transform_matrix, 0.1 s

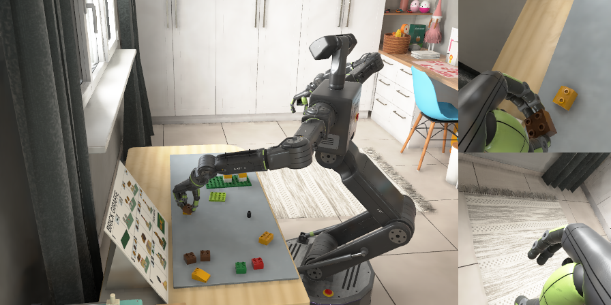R 300 -556 91, 0 2 -100, 97 -24 0, 50, tips 15 14 124, 24 79 125, 6 79 126, -10 40 66, -21 39 60. L 401 594 66, -1 0 -100, -98 22 1, 26, tips 15 -26 124, 24 -66 125, 6 -67 125, -10 -42 56, -22 -41 51. Base. Camera -280 1856 911, 35 -84 -40, -92 -39 1
right matrix: 0.243 0.970 0.001 0.300 0.970 -0.243 0.020 -0.556 0.020 -0.004 -1.000 0.091; gripper: 0.050; thumb: 0.015 0.014 0.124; index: 0.024 0.079 0.125; middle: 0.006 0.079 0.126; ring: -0.010 0.040 0.066; little: -0.021 0.039 0.060
left matrix: -0.219 -0.976 -0.011 0.401 -0.976 0.219 0.000 0.594 0.002 0.010 -1.000 0.066; gripper: 0.026; thumb: 0.015 -0.026 0.124; index: 0.024 -0.066 0.125; middle: 0.006 -0.067 0.125; ring: -0.010 -0.042 0.056; little: -0.022 -0.041 0.051
base: 0.000 0.000 0.000

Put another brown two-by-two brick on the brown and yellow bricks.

right matrix: 0.243 0.970 0.002 0.300 0.970 -0.243 0.021 -0.555 0.020 -0.004 -1.000 0.091; gripper: 0.049; thumb: 0.015 0.015 0.124
left matrix: -0.261 -0.965 -0.010 0.400 -0.965 0.261 0.000 0.577 0.003 0.010 -1.000 0.083; gripper: 0.011; thumb: 0.017 -0.052 0.115; index: 0.022 -0.053 0.121; middle: 0.006 -0.054 0.120; ring: -0.011 -0.042 0.057; little: -0.021 -0.041 0.051
